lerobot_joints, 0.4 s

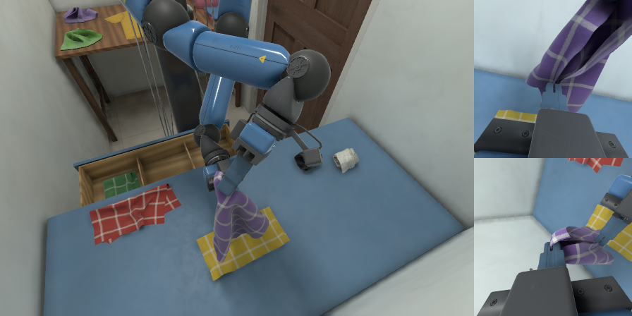R joints -27 45 55 -46 -104 163, 661 -89 1079, 21 -67 -71, -49 55 -67, 2. L joints -38 21 45 73 39 -59, 651 -57 936, 99 -1 -14, 0 -100 6, 2. Torso joints 789. Base. Camera 860 -170 1444, -55 27 -79, 41 91 2
{"right_j1.pos": -27.4, "right_j2.pos": 44.8, "right_j3.pos": 54.6, "right_j4.pos": -45.6, "right_j5.pos": -103.8, "right_j6.pos": 162.6, "right_grip.pos": 2, "left_j1.pos": -37.7, "left_j2.pos": 21.4, "left_j3.pos": 45.0, "left_j4.pos": 72.5, "left_j5.pos": 38.7, "left_j6.pos": -58.7, "left_grip.pos": 2, "t1.pos": 788.8, "forward.pos": 0.0, "left.pos": 0.0, "turn_left.pos": 0.0}

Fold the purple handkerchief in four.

{"right_j1.pos": -27.4, "right_j2.pos": 44.8, "right_j3.pos": 54.6, "right_j4.pos": -45.6, "right_j5.pos": -103.8, "right_j6.pos": 162.6, "right_grip.pos": 6, "left_j1.pos": -29.9, "left_j2.pos": 13.0, "left_j3.pos": 60.5, "left_j4.pos": 68.9, "left_j5.pos": 17.0, "left_j6.pos": -61.4, "left_grip.pos": 0, "t1.pos": 788.8, "forward.pos": 0.0, "left.pos": 0.1, "turn_left.pos": 0.0}
